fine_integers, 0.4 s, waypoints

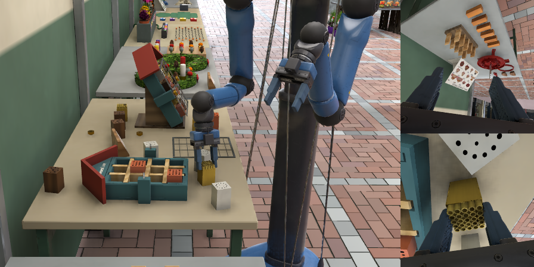R 360 -181 69, 17 20 -97, -75 66 0, 48. L 555 132 406, 69 -12 -71, 17 99 0, 72. Base. Camera 1761 509 797, -83 -42 -36, -46 89 2
35980,-18082,6938,-11955,26404,1588,4767,55454,13228,40553,2010,23526,-834,7214,0,0,0

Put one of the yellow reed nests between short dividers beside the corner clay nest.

36231,-18297,12229,-11891,26418,1565,4394,55464,13203,40556,2004,23535,-813,7214,-14,4,0
